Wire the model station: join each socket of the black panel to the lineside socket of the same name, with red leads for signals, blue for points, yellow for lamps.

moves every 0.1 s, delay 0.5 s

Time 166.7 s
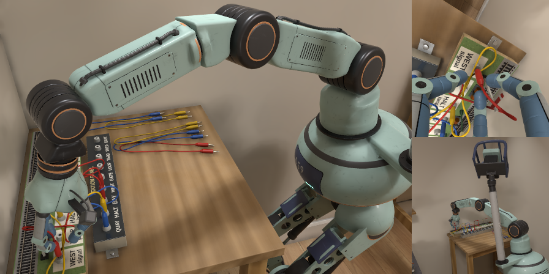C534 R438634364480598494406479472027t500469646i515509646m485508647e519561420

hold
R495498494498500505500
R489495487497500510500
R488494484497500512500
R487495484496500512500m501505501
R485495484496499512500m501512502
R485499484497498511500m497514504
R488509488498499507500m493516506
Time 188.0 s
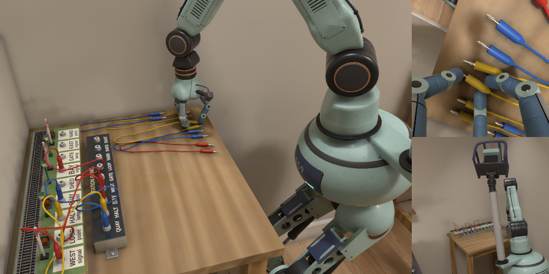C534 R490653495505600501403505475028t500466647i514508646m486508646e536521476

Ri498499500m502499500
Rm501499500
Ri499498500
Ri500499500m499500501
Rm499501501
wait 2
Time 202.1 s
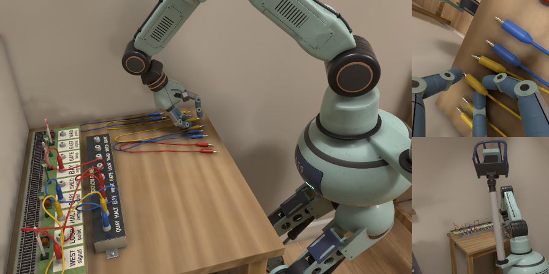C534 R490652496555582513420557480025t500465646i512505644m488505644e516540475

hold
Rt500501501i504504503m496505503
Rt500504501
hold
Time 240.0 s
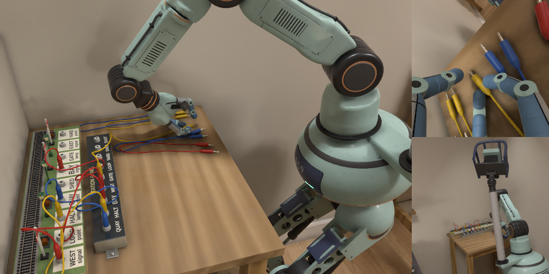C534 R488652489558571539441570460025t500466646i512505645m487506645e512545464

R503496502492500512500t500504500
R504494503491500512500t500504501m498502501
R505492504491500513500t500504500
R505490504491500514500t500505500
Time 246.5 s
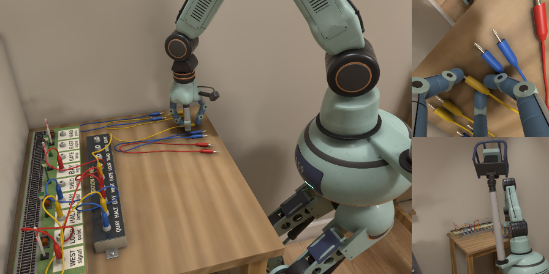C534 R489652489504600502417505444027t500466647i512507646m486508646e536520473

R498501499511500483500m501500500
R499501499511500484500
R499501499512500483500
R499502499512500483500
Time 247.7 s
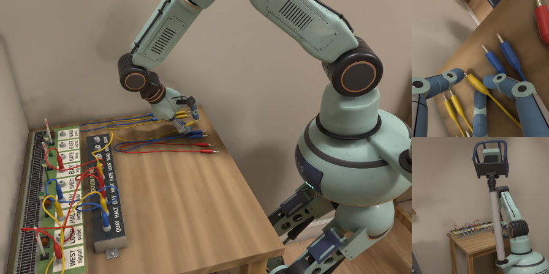C534 R489652489552578535436563456025t500467647i511506647m487507646e515540465

Rt500507499
hold
hold
R501499501498500502500t500505500
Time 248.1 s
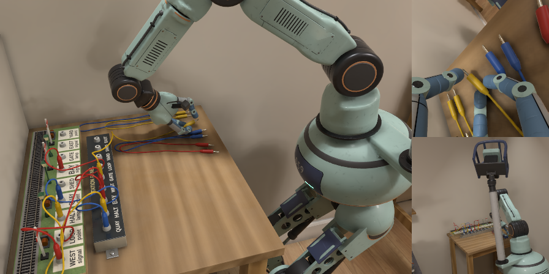C534 R489651489558571540441570460025t500467647i511506647m487508647e512545464

R502499501496500506500t500505500
R502498502494500509500
R502497502493500511500t500505500
R503495502492500512500t500505500
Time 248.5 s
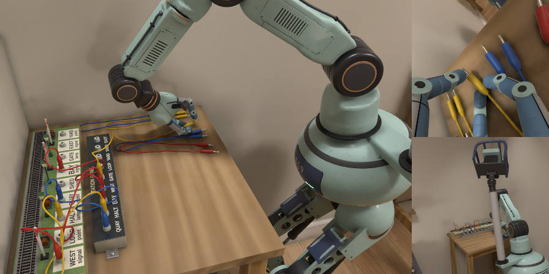C534 R489652489558571540441570460023t500470647i511506647m487507646e512545464

R504494502491500513500t500505500
R504492504491500513500t500505500
R505490504491500513500t500505500
R505489503490500514500t500505500
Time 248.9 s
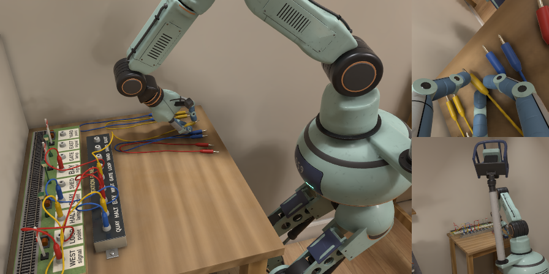C534 R489651489554576537437565457018t500477646i511506647m487507646e516540465

R504488503490500515500t500505500
R503486503490500515500t500503500m501499500
R503486502490500514500t500503498i494497497m506496497
R502491501494500509500t500506496i489494494m511493494
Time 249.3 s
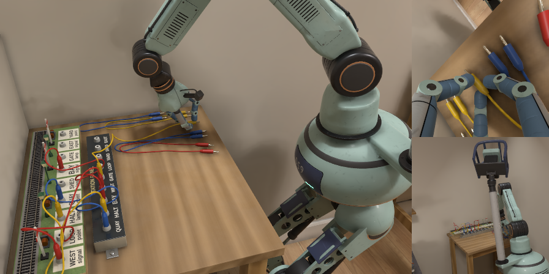C534 R490649490536590525426544449015t500483647i511506647m486508647e525529468

Rt500509495i486492492m514492492
Rt500507496
Ri488495493
hold
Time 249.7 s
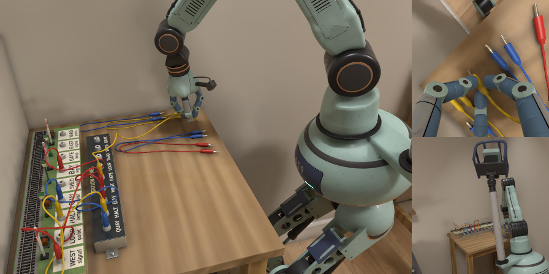C534 R491644491515598510419518444011t500488647i511506647m486508647e538518471

R499500500
R492495494499502501500
R482489486497504504500
R474484479496505506500
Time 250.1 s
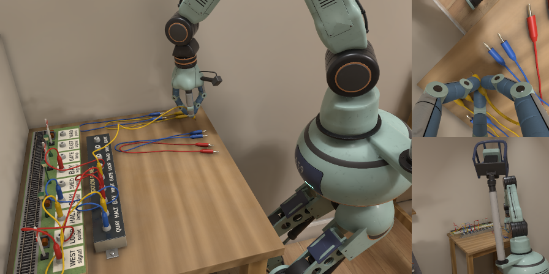C534 R492642491507600504418508444006t500490645i509504645m488506646e543515472

R468480475495506507500
R465478472494507508500
R465478472494507509500
R465478472494507509500
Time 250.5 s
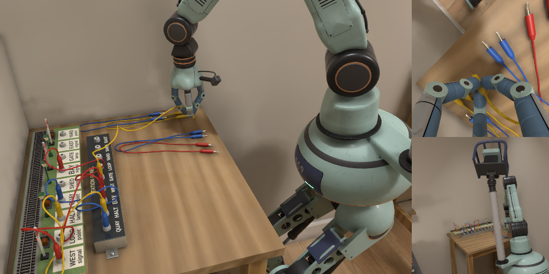C534 R490641490507600504417508444006t500490645i509504645m488506646e543516471

R465479472495507509500i487496493
R464481473495507509500
R462483473495506509500
R461486475496506509500
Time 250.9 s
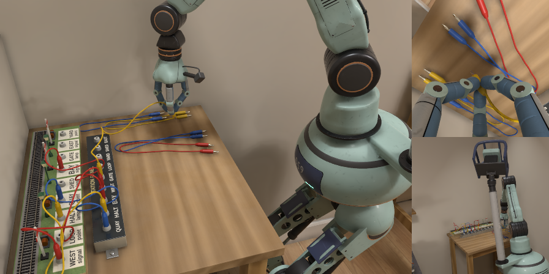C534 R479634481498600498413498451006t500490645i509504645m488506646e544515469

R459489476496507510500
R458493478496507510500t500505497i487496493m514495492
R456496479496507510500
R455500480496507510500
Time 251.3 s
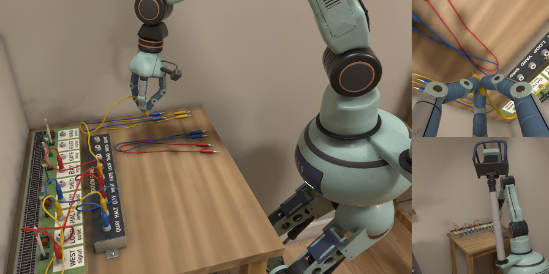C534 R463625468485598491409483461006t500490645i509504645m488506646e544515467

R455502481497506510500
R457507482498504507500t500505498i487497493
R458514483
R470521488
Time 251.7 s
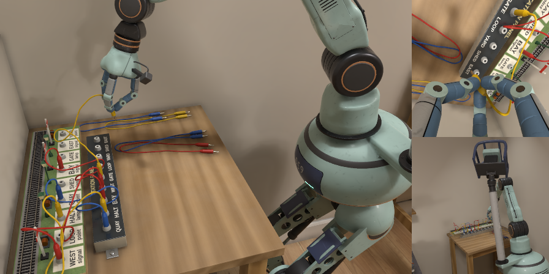C534 R442619455469594487410467474006t500490645i509504645m488506646e538519464

R486527495500500501500
R496526499m514495493
R500521500
R500513500
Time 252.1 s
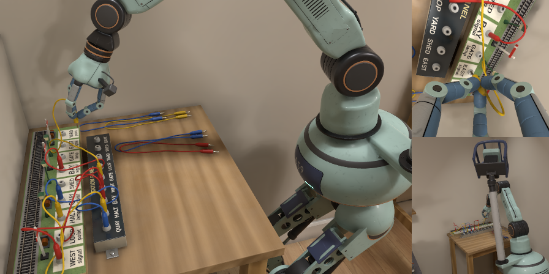C534 R423619446457589486412455483006t500490644i509504645m488506646e528527461

R500505500
hold
hold
R500504499501500500500i486497493
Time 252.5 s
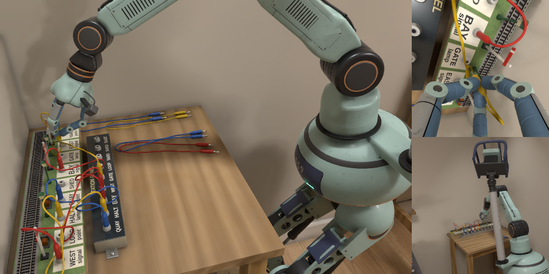C534 R414629443456589486413454484006t500490645i509504645m488506646e519536459

R499507497
R499507497m514494492
R500505499
R500503501
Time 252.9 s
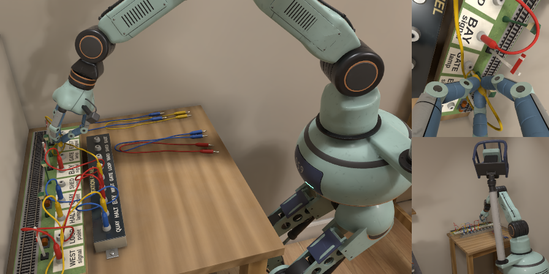C534 R414633443456589486413454484006t500490645i509504645m488506646e518537459

R499502501t500504498
R498501501
R498501501
R500502500m515495492
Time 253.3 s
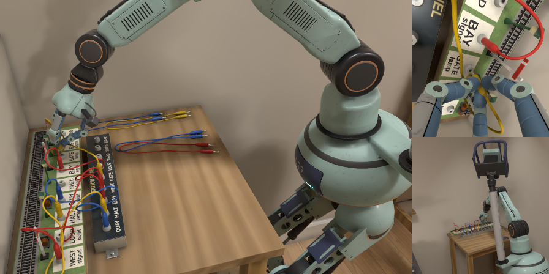C534 R414635442456589487413454483006t500490645i509504645m488506646e518538459

R501503500
hold
hold
hold
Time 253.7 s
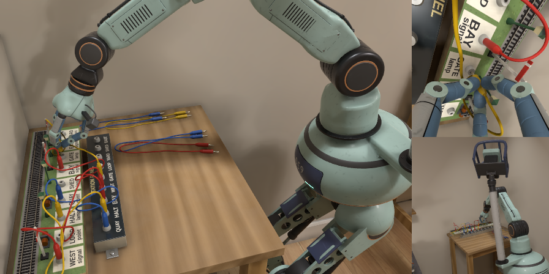C534 R414636442456589487413454483006t500490645i509504645m488506646e517539459

R500503499i486496492
R500505499
R500507500m514494492
R500508500
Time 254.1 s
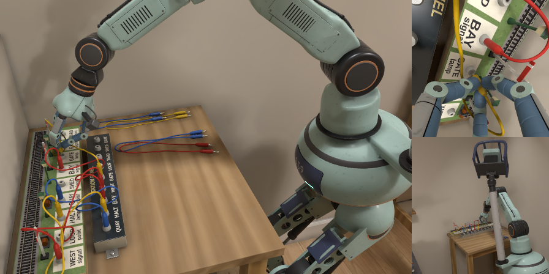C534 R414637442456589487413454483006t500490645i509504645m488507646e517539459

Rt500506497i488494493m513492493
hold
hold
R500503500m513493493
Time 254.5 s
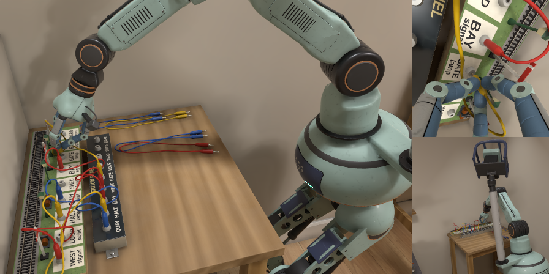C534 R414637442455588487413454483006t500491644i509505645m489507646e517539459

R500501499500501498500t500503498i492496495m509495495
R499499499501506494500t500497501i499501499m503499499
R498497499501511490500t500493502i504504501m498502501
R498496499501513488500t500493502i505505502
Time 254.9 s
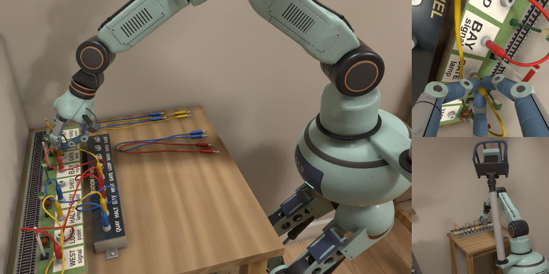C534 R414638442455588487413454483006t500491644i509504645m488507646e516540459

R498494499501513488500i504505502m497502501
R497494500501513488500t500498501i502502501
R497495500501513487500m499500500
R497496500501513487500
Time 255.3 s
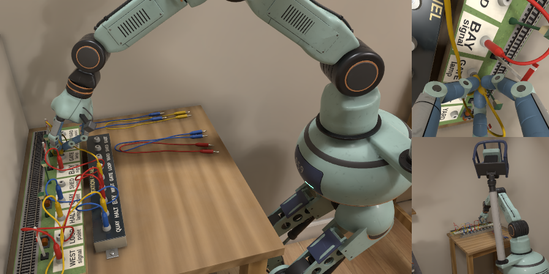C534 R414638442460591490409459488008t500489645i511504645m488506646e516541458

R498496500501513489500
R500497500500508493500
hold
hold
